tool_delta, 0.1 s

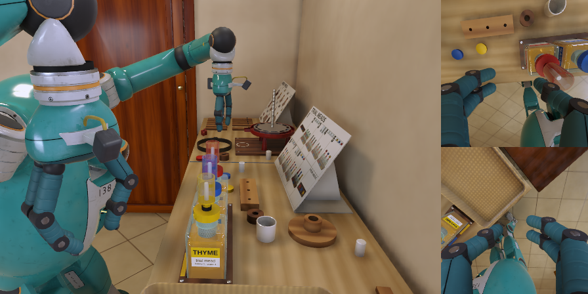R -147 206 304, 1 100 -1, -67 0 -74, 32, tips 0 -25 145, 12 24 146, -12 24 146. L 5 247 901, 0 100 0, -19 0 -98, 52, tips 0 35 145, 12 -34 146, -12 -34 146. Base. Camera 544, 0 34 94, 100 0 0

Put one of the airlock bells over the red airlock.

R500500500500500500501t500501500i500500500m500500500 L503452527500500500501t500501500i500501500m500499500 B500500500
